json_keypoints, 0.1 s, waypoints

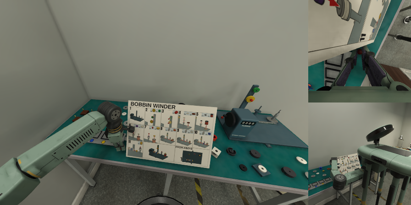R 527 232 41, 0 1 -100, -96 -28 0, 12. Base. Camera 243 12 556, 80 11 -58, 14 -99 0
{"arm": {"points": [527.4, 231.4, 161.3, 542.3, 236.4, 41.3, 512.0, 227.6, 41.3]}, "base": [0.0, 0.0, 0.000]}

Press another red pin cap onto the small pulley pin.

{"arm": {"points": [530.6, 211.9, 230.2, 540.1, 215.3, 110.1, 520.4, 209.8, 110.2]}, "base": [0.0, 0.2, 0.000]}
